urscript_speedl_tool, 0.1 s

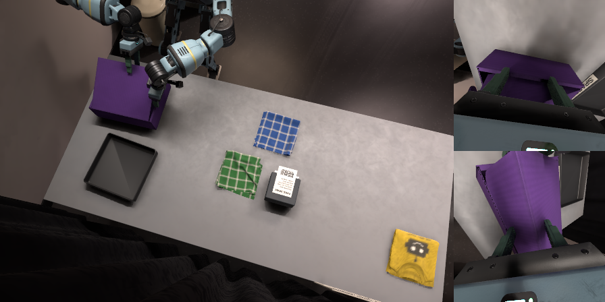R -446 1171 750, -15 82 -55, -22 -57 -79, 59. L -341 1235 644, -19 98 5, -27 0 -96, 79. Base. Camera 2142, -4 95 30, 100 4 0

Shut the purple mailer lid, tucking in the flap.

speedl(in_tool([0.000, 0.014, 0.024, -0.22, 0.02, 0.03]), a=5) # right
rq_move(126) # right
speedl(in_tool([0.000, 0.000, 0.000, 0.00, 0.00, 0.00]), a=5) # left
rq_move(71) # left
set_base([0.000, 0.000, 0.00])
